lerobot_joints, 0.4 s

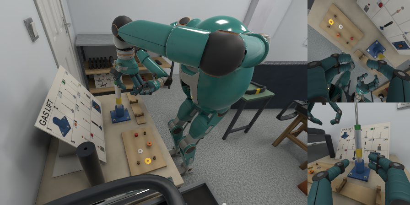R joints 73 38 -119 125 -52 -103 -154, 402 -52 128, 94 35 2, 35 -94 -1, 45, tips 0 -31 145, 12 31 147, -12 31 147. L joints 103 54 -75 95 -80 90 14, 488 118 240, -4 -1 -100, 64 -77 -2, 33, tips 0 25 130, 12 -24 131, -12 -24 131. Torso joints 456. Base. Camera 583 610 559, -32 -74 -60, -94 34 7
{"right_j1.pos": 73.3, "right_j2.pos": 38.2, "right_j3.pos": -118.9, "right_j4.pos": 124.9, "right_j5.pos": -52.0, "right_j6.pos": -102.8, "right_j7.pos": -153.7, "right_grip.pos": 36, "right_thumb_x.pos": 0.0, "right_thumb_y.pos": -31.4, "right_thumb_z.pos": 144.9, "right_index_x.pos": 11.5, "right_index_y.pos": 30.9, "right_index_z.pos": 146.7, "right_middle_x.pos": -11.5, "right_middle_y.pos": 30.8, "right_middle_z.pos": 146.8, "left_j1.pos": 103.0, "left_j2.pos": 53.6, "left_j3.pos": -74.7, "left_j4.pos": 95.3, "left_j5.pos": -79.9, "left_j6.pos": 90.0, "left_j7.pos": 14.2, "left_grip.pos": 26, "left_thumb_x.pos": 0.0, "left_thumb_y.pos": 25.4, "left_thumb_z.pos": 129.9, "left_index_x.pos": 11.5, "left_index_y.pos": -24.0, "left_index_z.pos": 130.9, "left_middle_x.pos": -11.5, "left_middle_y.pos": -24.4, "left_middle_z.pos": 131.1, "t1.pos": 455.9, "forward.pos": 0.0, "left.pos": 0.0, "turn_left.pos": 0.0}

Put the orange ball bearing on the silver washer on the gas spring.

{"right_j1.pos": 73.5, "right_j2.pos": 38.3, "right_j3.pos": -118.9, "right_j4.pos": 125.1, "right_j5.pos": -52.0, "right_j6.pos": -102.9, "right_j7.pos": -153.9, "right_grip.pos": 36, "right_thumb_x.pos": 0.0, "right_thumb_y.pos": -31.6, "right_thumb_z.pos": 144.9, "right_index_x.pos": 11.5, "right_index_y.pos": 31.0, "right_index_z.pos": 146.6, "right_middle_x.pos": -11.5, "right_middle_y.pos": 30.9, "right_middle_z.pos": 146.7, "left_j1.pos": 94.3, "left_j2.pos": 61.9, "left_j3.pos": -79.0, "left_j4.pos": 106.1, "left_j5.pos": -86.8, "left_j6.pos": 80.7, "left_j7.pos": 14.8, "left_grip.pos": 25, "left_thumb_x.pos": 0.0, "left_thumb_y.pos": 25.6, "left_thumb_z.pos": 129.9, "left_index_x.pos": 11.5, "left_index_y.pos": -23.8, "left_index_z.pos": 130.8, "left_middle_x.pos": -11.5, "left_middle_y.pos": -24.5, "left_middle_z.pos": 131.0, "t1.pos": 455.0, "forward.pos": 0.0, "left.pos": 0.0, "turn_left.pos": 0.0}
